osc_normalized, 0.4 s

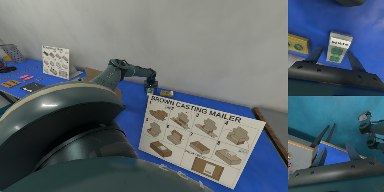R 315 -366 143, 19 10 -98, -90 41 -13, 60. L 549 563 22, 19 17 -97, -69 73 0, 82. Base. Head 52 40. Camera 82 67 544, 47 60 -64, 78 -62 0

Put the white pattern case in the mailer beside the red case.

[0.000, 0.000, 0.000, 0.000, 0.000, 0.000, -0.09, -0.001, -0.001, -0.002, 0.000, 0.000, 0.000, 0.04, 0.000, 0.000, 0.000, 0.000, 0.000]
